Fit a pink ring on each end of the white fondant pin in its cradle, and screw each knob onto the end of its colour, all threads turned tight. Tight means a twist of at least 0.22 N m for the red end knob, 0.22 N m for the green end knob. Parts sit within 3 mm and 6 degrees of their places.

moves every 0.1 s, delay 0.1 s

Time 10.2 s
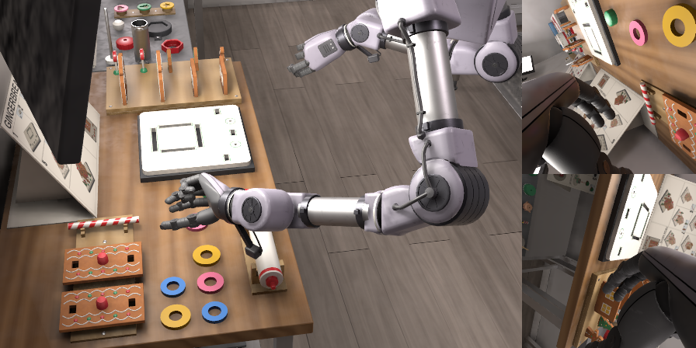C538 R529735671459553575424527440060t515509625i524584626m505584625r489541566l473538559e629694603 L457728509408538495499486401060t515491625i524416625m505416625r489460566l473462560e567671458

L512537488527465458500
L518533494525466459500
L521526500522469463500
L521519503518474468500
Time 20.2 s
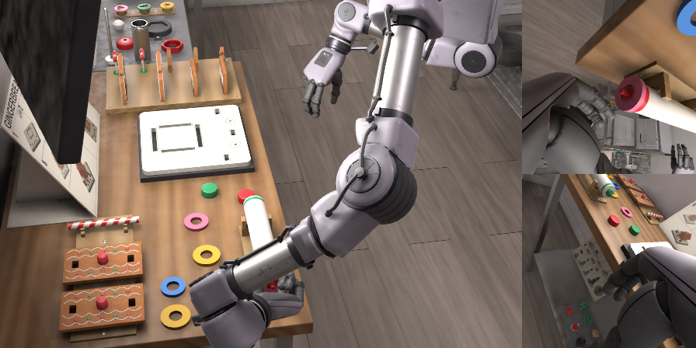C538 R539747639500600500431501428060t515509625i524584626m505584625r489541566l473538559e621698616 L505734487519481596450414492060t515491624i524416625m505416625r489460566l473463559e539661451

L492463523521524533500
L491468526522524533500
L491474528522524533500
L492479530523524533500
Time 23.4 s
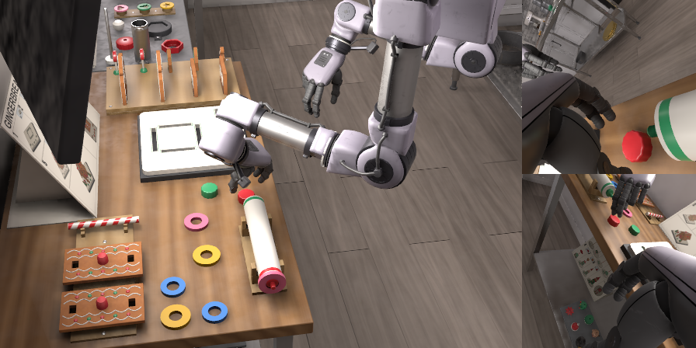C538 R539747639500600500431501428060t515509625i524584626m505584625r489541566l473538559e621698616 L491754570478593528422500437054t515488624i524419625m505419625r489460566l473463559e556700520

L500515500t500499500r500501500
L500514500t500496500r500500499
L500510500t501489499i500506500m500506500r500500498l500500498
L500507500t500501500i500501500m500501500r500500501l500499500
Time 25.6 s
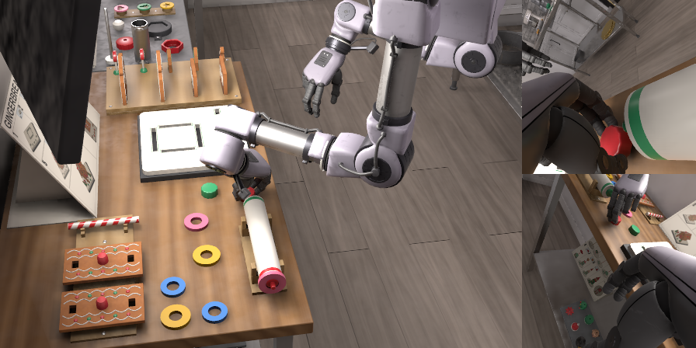C538 R539747639500600500431501428060t515509625i524584626m505584625r489541566l473538559e621698616 L491760570478594528422501437031t515476624i523430625m505430625r489460559l473462555e556700520

L499479502495489489500
L499481503494483484500
L498482504492478480500t501486497r500499499l500499498
L499485504490475477500t502484496i499508499m500508498
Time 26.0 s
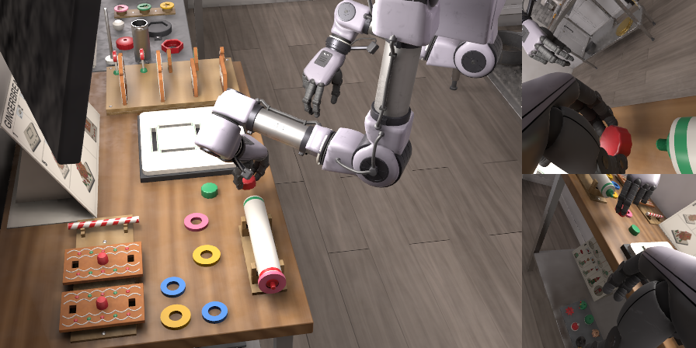C538 R539747639500600500431501428060t515509625i524584626m505584625r489541566l473538559e621698616 L492751570489598518435507424031t515476624i523430625m505430625r488459557l473461553e554700521

L498486504490473474500t502482495i499509498r500499499
L498487503490472473500t502481495m500509497l500499499
L498487502489471473500i499510498r500499500
L499487503489471473500
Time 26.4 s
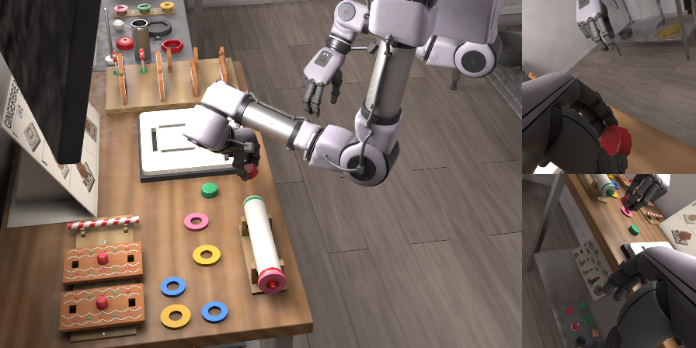C538 R539747639500600500431501428060t515509625i524584626m505584625r489541566l473538559e621698616 L492744571526596504478510403030t515475624i523430625m505430625r488457555l472460551e547700521

L499488502489471474500
L499488501489471474500
L499488501489471473500
L500489501490471473500
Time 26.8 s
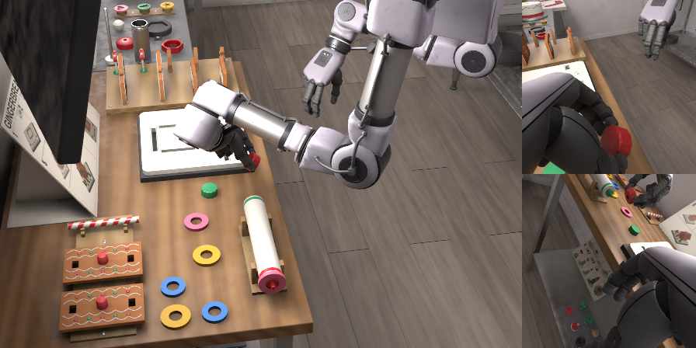C538 R539747639500600500431501428060t515509625i524584626m505584625r489541566l473538559e621698616 L493738572559580508523493403030t515475624i523430625m505430625r488457556l472460550e543699517

L500489500490471474500
L501489500489471473500
L502489500489472473500
L502489500489472474500
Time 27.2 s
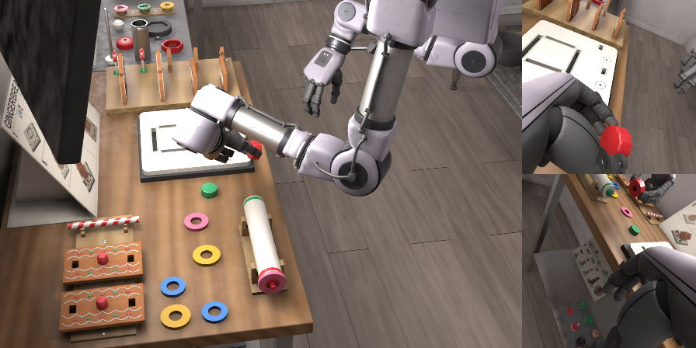C538 R539747639500600500431501428060t515509625i524584626m505584625r489541566l473538559e621698616 L494733573578558525550467420030t515475624i523430625m505430625r488457556l472460550e544699512

L502489499490472474500
L503489499490472474500
L503490499490473475500
L503492499492478480500
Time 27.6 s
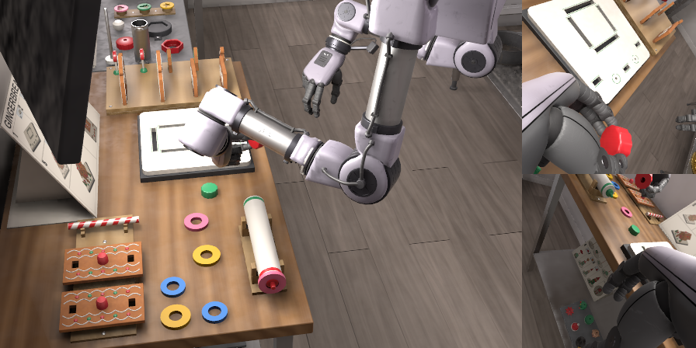C538 R539747639500600500431501428060t515509625i524584626m505584625r489541566l473538559e621698616 L495727574580532551558434452030t515475624i523430625m505430625r488457556l472460550e548698505

L503494500494484485500
L501496500497492492500t502485496i499508498m500508497
Lt501487497i499507498m500507498
Lt501488497m500506498
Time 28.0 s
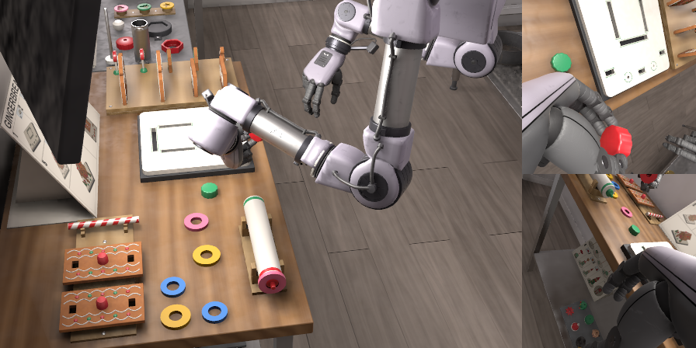C538 R539747639501600500431501428060t515509625i524584626m505584625r489541566l473538559e621698616 L496724574571521567551418472030t515475624i523430625m505430625r488457556l472460550e551698502

hold
Lt501487497 B500500501
B502503507
B506509518
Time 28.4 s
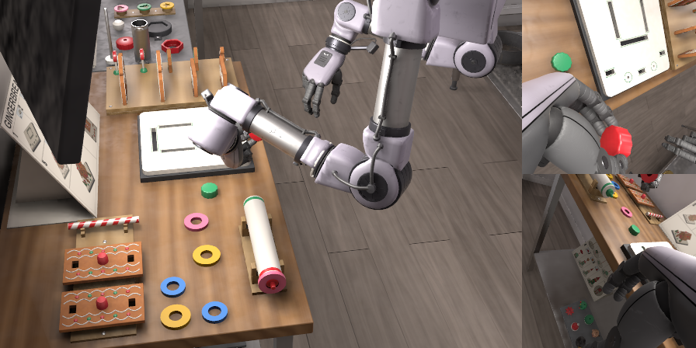C538 R539747639500600500431501428060t515509625i524584626m505584625r489541566l473538559e621698616 L496724574571520568550418472030t515476624i523430625m505430625r488457556l472460550e551698502

L499500499499500500500 B510517531
B513523543
B516529555
B519533563
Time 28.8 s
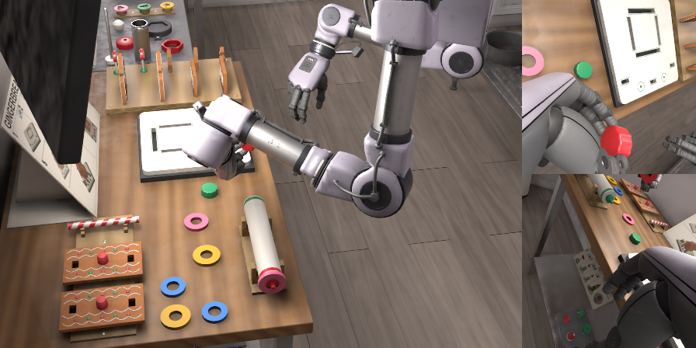C538 R527747631500600501437501422060t515509625i524584626m505584625r489541566l473538559e610698614 L490724562565521573552418477030t515476624i523430625m505430625r488457556l472460550e551698495

B521536569
B522538575
B522539576
B521539575
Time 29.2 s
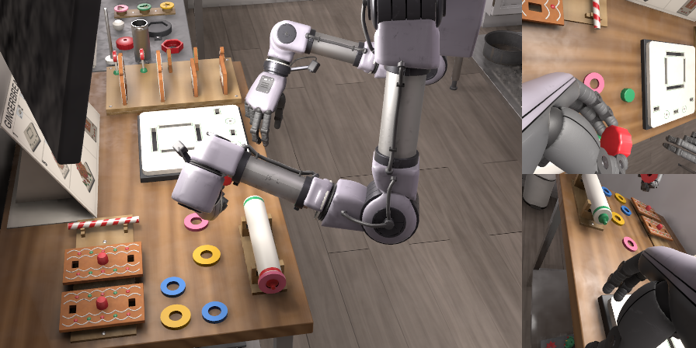C538 R501747606500600501454501411060t515509625i524584626m505584625r489541566l473538559e586698607 L479724531548521585556418488030t515476624i523430625m505430625r488457556l472460550e553698478

B520538571
B520536568
B518532561
B516526552
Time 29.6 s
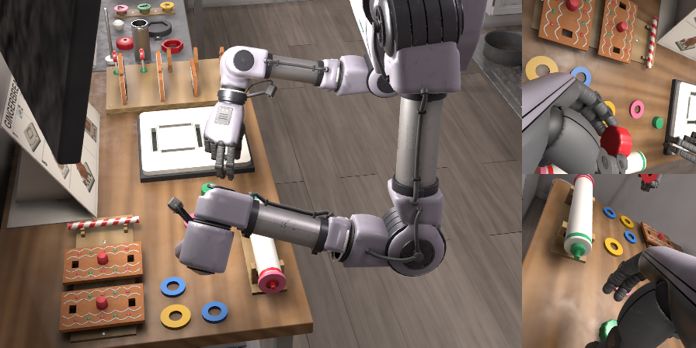C538 R481747574500600501475501403060t515509625i524584626m505584625r489541566l473538559e564698594 L475724496529521593557418501030t515476624i523430625m505430625r488457556l472460550e558698460

B512520540
B509514529
B504508515
hold
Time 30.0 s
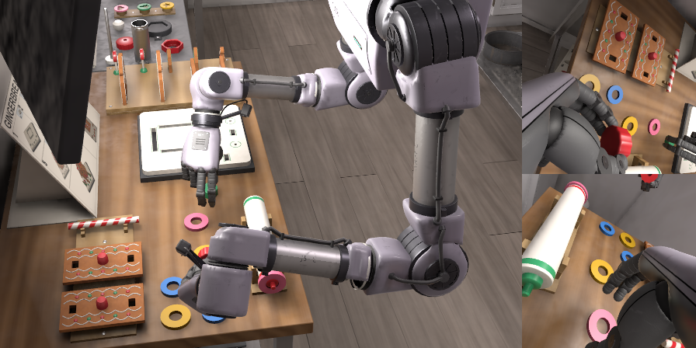C538 R472747553500600501487501401060t515509625i524584626m505584625r489541566l473538559e551698584 L476724476517521596557418508030t515476624i523430625m505430625r488457556l472460550e564698451

hold
hold
hold
hold
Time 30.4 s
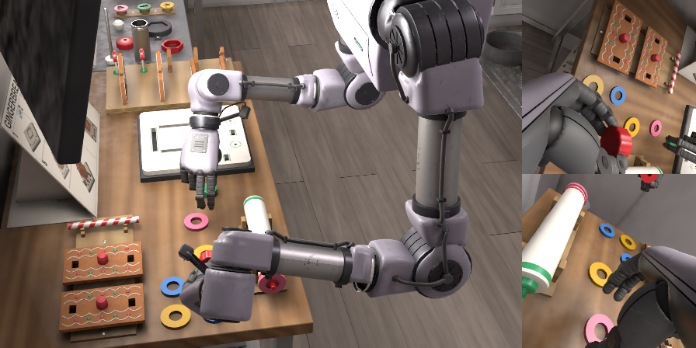C538 R472747553500600501488501401060t515509625i524584626m505584625r489541566l473538559e551698583 L477724475516521596557418508030t515476624i523430625m505430625r488457556l472460550e564698451

hold
R492505498
R485510495
R483516494499499500500
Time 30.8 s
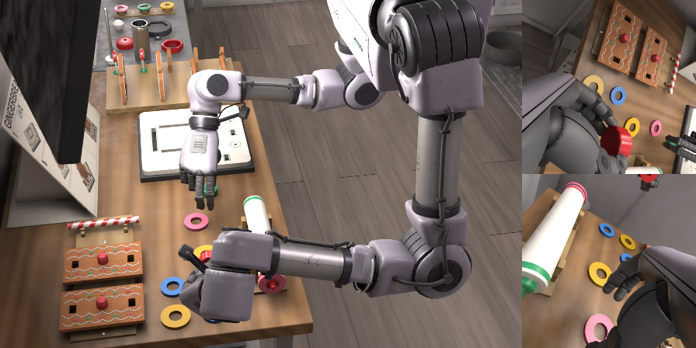C538 R471748552500600501488501401060t515509625i524584626m505584625r489541566l473538559e550698583 L477724475516521596557418508030t515476624i523430625m505430625r488457556l472460550e564698450

R485521495
R489522497
R494520497
R498517499
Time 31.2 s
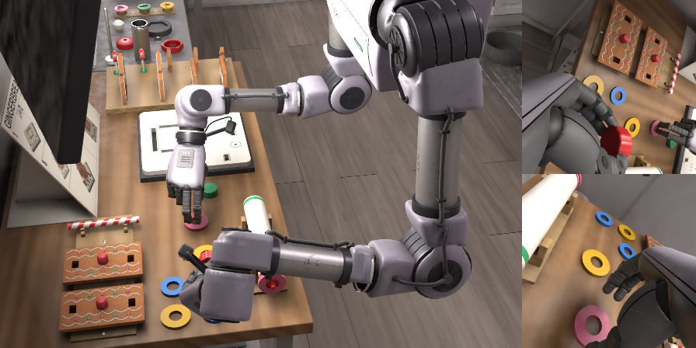C538 R464756550500600500489500401060t515509625i524584626m505584625r489541566l473538559e543700581 L477724475516521596557418508030t515476624i523430625m505430625r488457556l472460550e564698450

R499514500
R500511500
R500507500
R500503500
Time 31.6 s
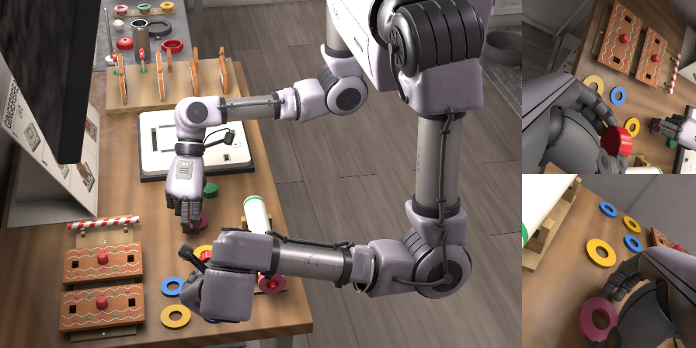C538 R464763550500600500489500401060t515509625i524584626m505584625r489541566l473538559e541700581 L477724475516521596557418508030t515476624i523430625m505430625r488457556l472460550e564698450

R500501500
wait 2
Rt500504500i500497500m500497500
Rt500507500i499494500m500493500
Rt500510500i499491500m500490500
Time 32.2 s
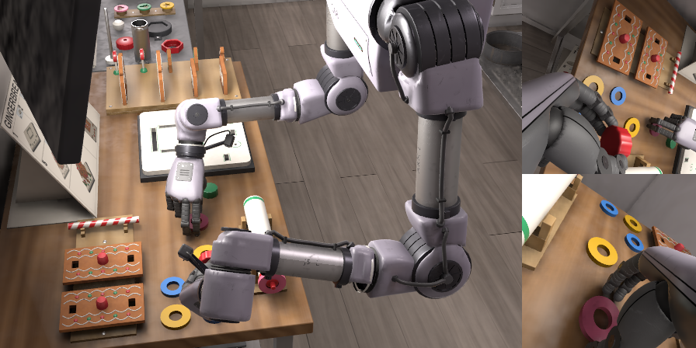C538 R464764550500600500489500401058t515511625i524583626m505583625r489541566l473538559e541700581 L477724475516521596557418508030t515476624i523430625m505430625r488457556l472460550e564698450

Rt500501500i500499500m500499500
Rt500506499i500497499m500499499r500500499l500500499
Rt501508499m500498499r500500497l500500497
R500499500
R500496500t501508499i500496500m500496500r500500497
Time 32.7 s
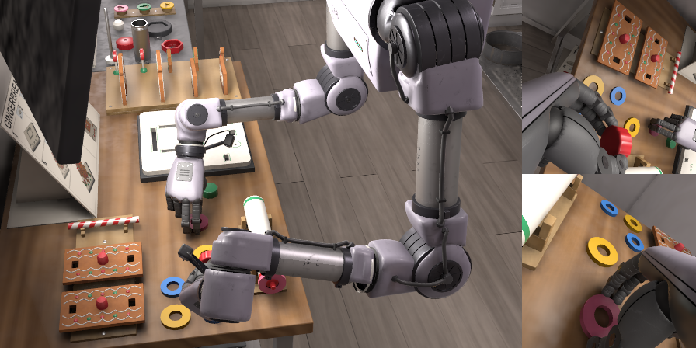C538 R464764550500600500489500401048t515516624i523578625m505578625r489541565l473538558e541700581 L477724475516521596557418508030t515476624i523430625m505430625r488457556l472460550e564698450

R500490500i500495500r500500497l500500498
R501483501500502498500l500500498
R503479502499506493500r500500497l500500498
R505479503498510488500l500501498
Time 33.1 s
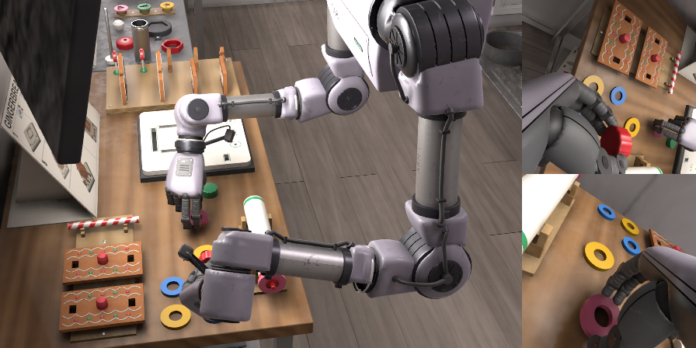C538 R464759550501600500488500401047t515516624i523578625m505577625r489541561l473538555e542700581 L477724475516521596557418508030t515476624i523430625m505430625r488457556l472460550e564698450

R507482505498515481500r500501497l500501498
R509485508498521474500
R510488510499525470500
R512490512499528466500r500501499l500501499
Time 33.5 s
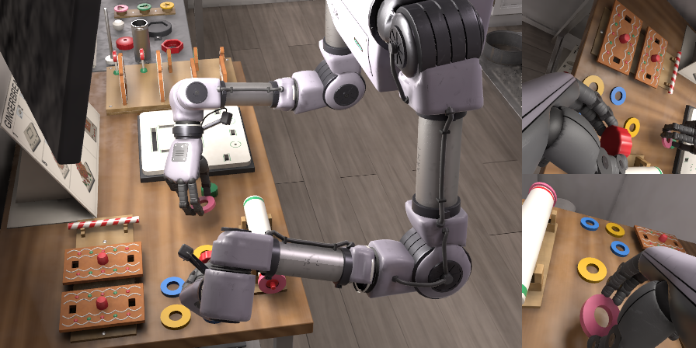C538 R468751552527596494467503406047t515516624i523578625m505577625r488541558l473539553e540699587 L477724475516521596557418508030t515476624i523430625m505430625r488457556l472460550e564698450

R513492513500529465500
R513492515502529464500
R512493515503529463500
R512493515504529462500
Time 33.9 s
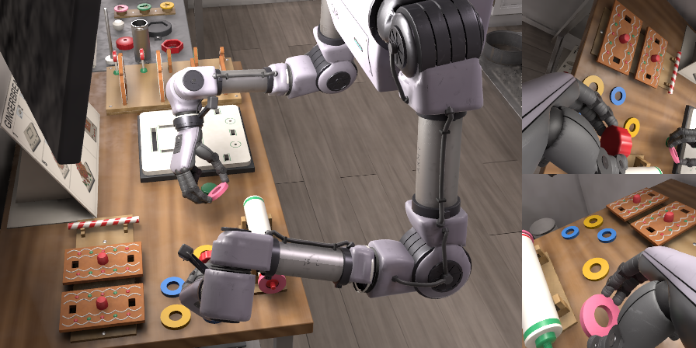C538 R476746557568567471437534431047t515516624i523578625m505577625r488542557l472540552e537696604 L477724475516521596557418508030t515476624i523430625m505430625r488457556l472460550e564698450

R512494515506528463500
R512496515508528462500
R512497514509527462500
R512498514510526462500
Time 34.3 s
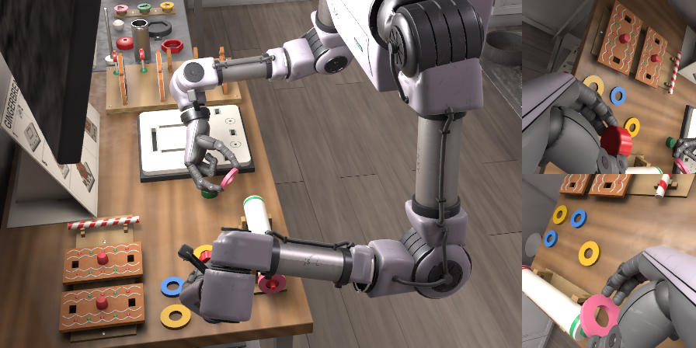C538 R481742562578533447442570458047t515516624i523578625m505577625r488542557l472540552e537693613 L477724475516521596557418508030t515476624i523430625m505430625r488457556l472460550e564698450

R512499513511526461500
R512500511512525462500
R513503510514524461500
R513505509515523461500
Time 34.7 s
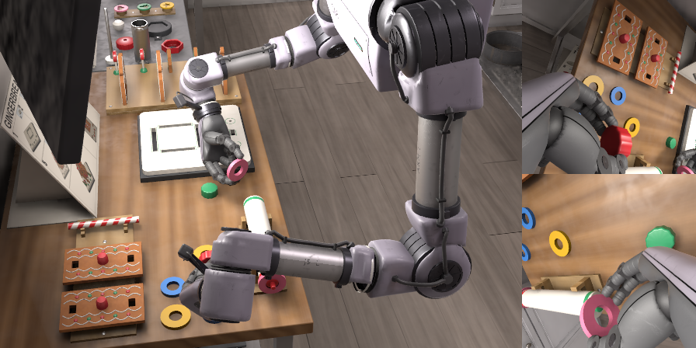C538 R486740566562502422481597488047t515516624i523578625m505577625r488542557l472540552e538688622 L477724475516521596557418508030t515476624i523430625m505430625r488457556l472460550e564698450

R513506507515522461500
R513508505516522461500
R513509503514518466500
R510508501511513473500
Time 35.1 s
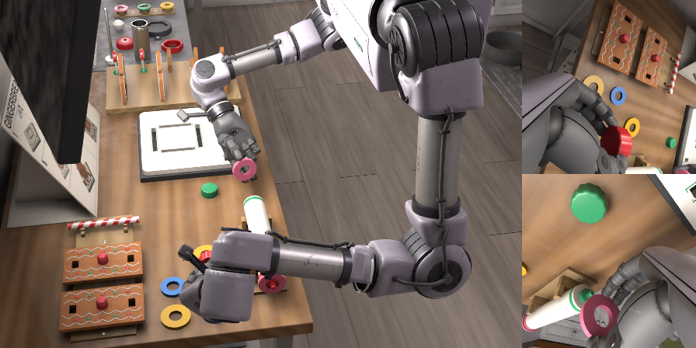C538 R491743569526495404545589508047t515516624i523578625m505577625r488542557l472540552e542686625 L477724475516521596557418508030t515476624i523430625m505430625r488457556l472460550e564698450

R506506500508509482500
hold
hold
hold
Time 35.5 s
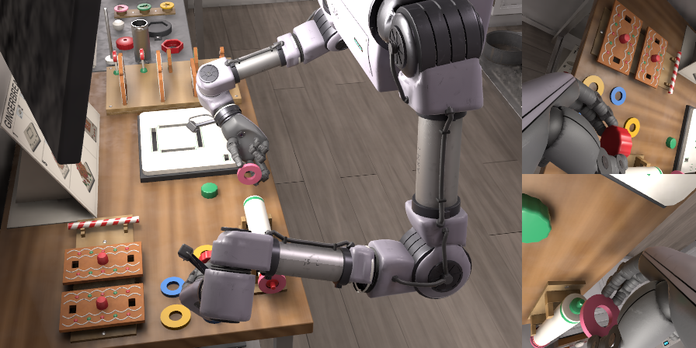C538 R493746569515500401564577510047t515516624i523578625m505577625r488542557l472540552e542686625 L477724475516521596557418508030t515476624i523430625m505430625r488457556l472460550e564698450

R500504496500499498500 Lt502487497i500506499
R501509492501499495500
R501513488501500492500
R502515486501500491500
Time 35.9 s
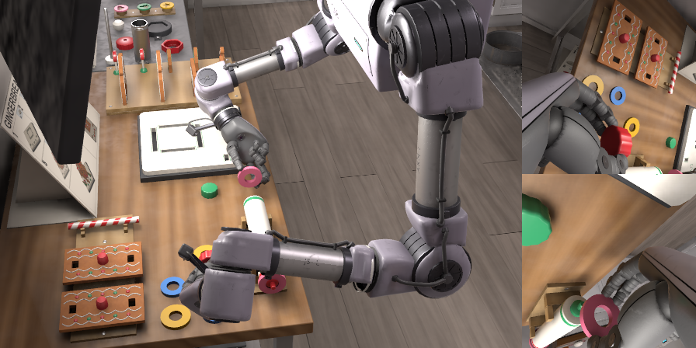C538 R493747568516500401566574510047t515516624i523578625m505577625r488542557l472540552e542688621 L477724475516521596557418508031t515476624i523430625m505430625r488457556l472460550e564698450

R502514484501499492500
R502511484501499494500
R502506487501499496500
R502503490
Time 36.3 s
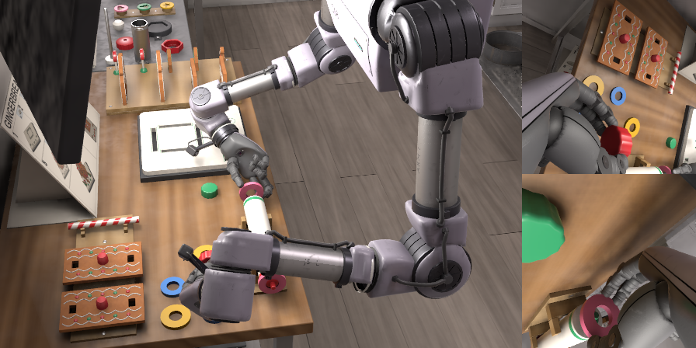C538 R494753561516499401574566512047t515516624i523578625m505577625r488542557l472540552e539693611 L477724475516521596557418508031t516476624i523430625m505430625r488457556l472460550e564698450

R501501492t499507500m500496499l500500499
R501500492
R501500494
R501500495
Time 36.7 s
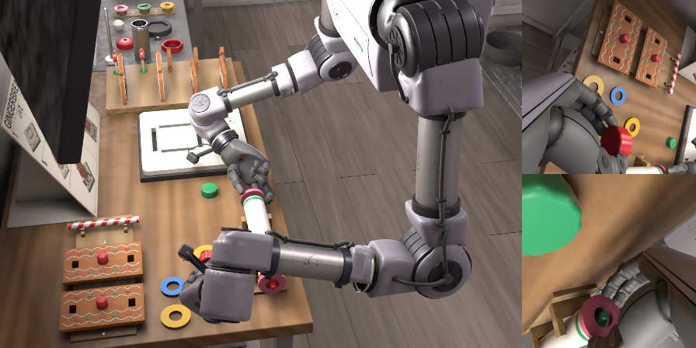C538 R494754557517499401575565512047t514516625i523578625m505577625r488542557l472540551e539695607 L477724475516521596557418508031t516476624i523430625m505430625r488457556l472460550e564698450

R501500496t502508499
R500500497
R500500499
hold
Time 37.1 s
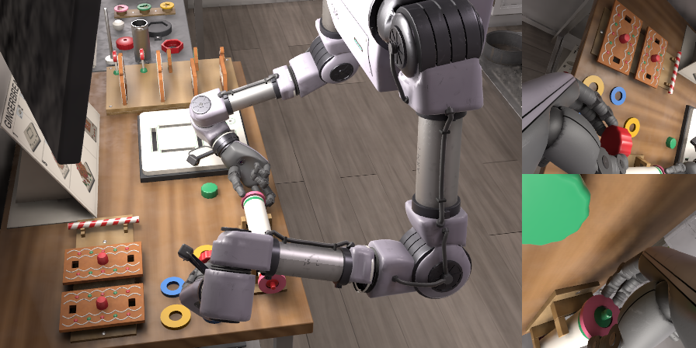C538 R495754555517499401575565512046t515516625i523578625m505577625r488542557l472540551e539695606 L477724475516521596557418508031t516476624i523430625m505430625r488457556l472460550e564698450

hold
Rt500504500i500498500m500498500
Rt499500500i500499500m500500501
Rt500499500i500501500m500501500
